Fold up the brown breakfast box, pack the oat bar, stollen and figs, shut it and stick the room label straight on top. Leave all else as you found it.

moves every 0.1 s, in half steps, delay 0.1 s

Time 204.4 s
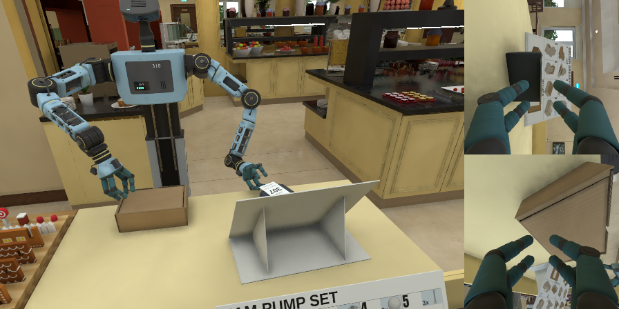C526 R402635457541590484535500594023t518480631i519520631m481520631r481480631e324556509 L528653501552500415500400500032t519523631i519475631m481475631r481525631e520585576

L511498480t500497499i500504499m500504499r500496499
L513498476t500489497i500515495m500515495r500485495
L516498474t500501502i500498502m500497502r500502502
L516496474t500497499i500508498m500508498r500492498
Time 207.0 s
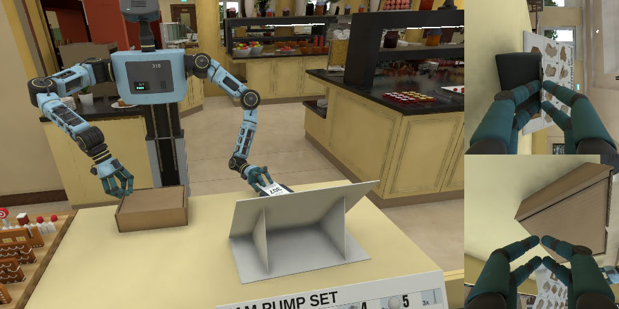C526 R402635458541590484535500594005t518488630i519509629m481510629r481491630e324556510 L533653494552500415500400500000t519508631i519493631m481493631r481507631e519586573

L500498503t500493497i500512494m500512494r500487494
L500496503t500486491i500524485m500523485r500475484
Rr500499500 L500482503t500480487i500532476m500531477r500467476
L498468504i500531477m500530478
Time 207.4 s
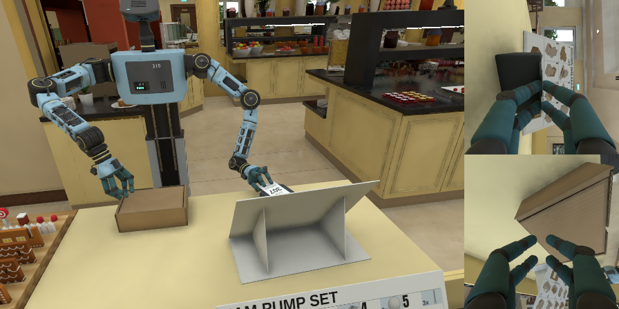C526 R402635457541590485535500594013t518485631i519514631m481514631r481486631e324556510 L533653494552500415500400500000t519506630i519495631m481495630r481506631e519585573

L498456504
L495448503i500529479
R497498502 L491428501
L480414499500502500500e533444519
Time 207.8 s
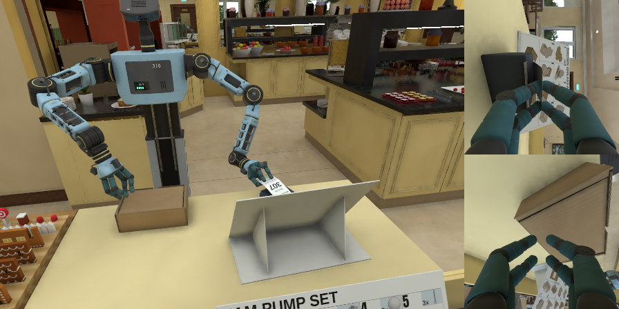C526 R402635458541590484535500594013t518485631i519514631m481514631r481485631e323556509 L533646494553500415500400500000t519506630i519496630m481495630r481505631e523581575

L445420494503506500500e525454512
L405440490506510501500e512476499
L377462488507514503500
L364474487507516503500
